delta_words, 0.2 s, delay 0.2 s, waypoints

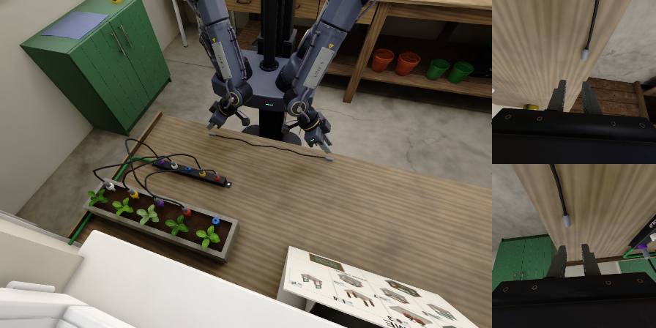R -184 691 648, -59 79 17, -33 -4 -94, 24. L 249 672 498, 58 79 -17, 26 2 97, 24. Base. Camera 776, -5 84 54, 100 6 0

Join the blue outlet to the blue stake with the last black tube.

R left 2 down 26 away 10 tipaway 3 ccw 2 tipleft 3 L right 22 down 46 away 12 cw 1 tipright 5 B500501500
